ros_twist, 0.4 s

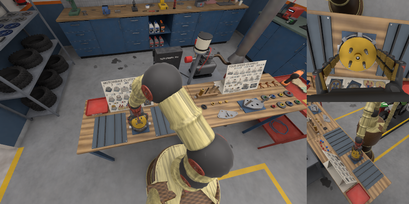R 443 219 73, 0 0 -100, -13 99 0, 120. Base. Camera 47 181 925, 55 -11 -83, -20 -98 0

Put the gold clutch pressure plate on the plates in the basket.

twist: {linear: {x: -0.001, y: -0.002, z: -0.001}, angular: {x: 0.00, y: 0.00, z: 0.00}}
gripper: {position: 0.132}
cmd_vel: {linear: {x: 0.000, y: 0.000}, angular: {z: 0.000}}
